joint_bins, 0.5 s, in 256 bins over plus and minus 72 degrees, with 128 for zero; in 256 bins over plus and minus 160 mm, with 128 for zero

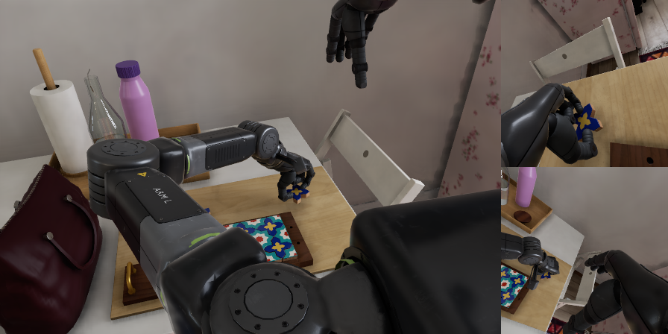R joints 130 14 -77 97 -93 102 -98, 437 21 409, 0 0 -100, 100 0 0, 96, tips 15 -12 123, 21 106 124, 4 106 125, -13 107 122, -28 104 102. L joints 94 31 -104 83 94 -38 -8, 577 62 45, 0 0 -100, -54 84 0, 17, tips 17 -24 106, 17 -68 108, 6 -44 68, -10 -41 60, -21 -40 55. Torso joints 206. Base. Camera -105 247 621, 82 -9 -57, -15 -99 -6

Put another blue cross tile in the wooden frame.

128 128 128 128 128 128 128 255 128 128 128 128 128 128 128 128 128 128 128 128 128 128 128 134 164 120 173 94 129 167 4 128 127 128 129 130 128 128 127 126 128 127 127 128 127 127 128 128 128 128
